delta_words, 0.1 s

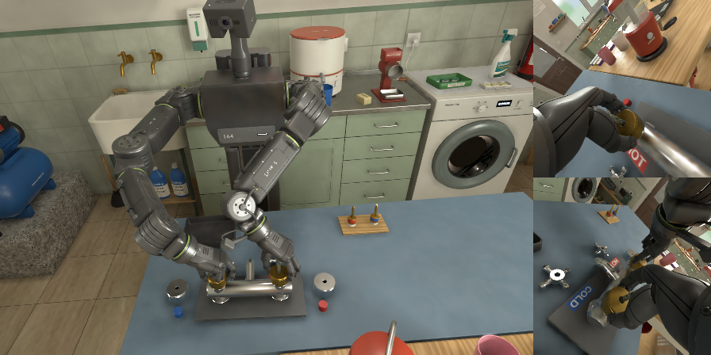R -156 643 514, 0 100 0, 100 0 10, 38, tips 12 14 104, 20 64 105, 5 64 105, -8 34 48, -18 35 43. L -5 642 516, 0 100 -1, -93 1 37, 38, tips 11 -13 104, 20 -64 105, 4 -63 105, -9 -36 47, -18 -35 43. Base. Camera 735, -3 57 82, 100 6 0

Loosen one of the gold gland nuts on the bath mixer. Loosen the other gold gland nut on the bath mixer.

R up 1 cw 1 close 14t501512498i499493499m500493499r500501500l500500500 L left 1 up 1 cw 1 close 15t503487498i500506499m500505499r500500500l500500500 B500500500
